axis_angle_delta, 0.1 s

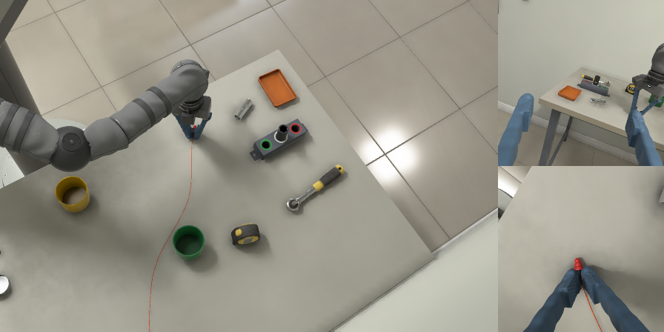R 582 32 14, 8 -6 -100, 99 14 7, 3. L 423 422 150, 88 -47 -7, -46 -88 11, 124. Camera 807 -657 1495, -3 40 -92, 95 30 10

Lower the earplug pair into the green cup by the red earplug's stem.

right position: 0.0 0.0 -0.1; rotation: -0.82 -0.52 -0.25 0.1; gripper: 0.0
left position: 0.0 0.0 0.0
